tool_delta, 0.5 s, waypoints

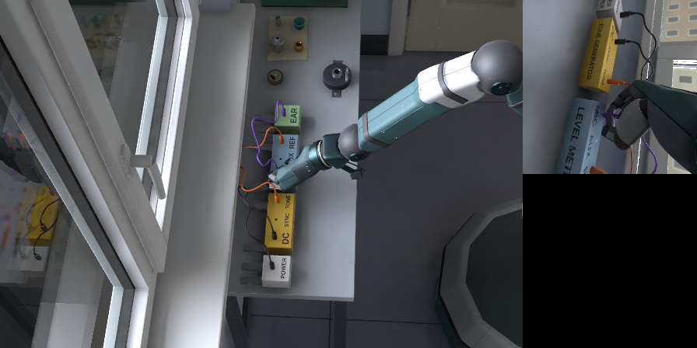R -92 1716 968, -48 71 52, -75 -1 -67, 0, tips 15 38 105, 18 56 109, 7 45 63. Camera 1766, -6 87 49, 100 7 0

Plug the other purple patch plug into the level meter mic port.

R501500500501500499511t503490504i499510499m500498510
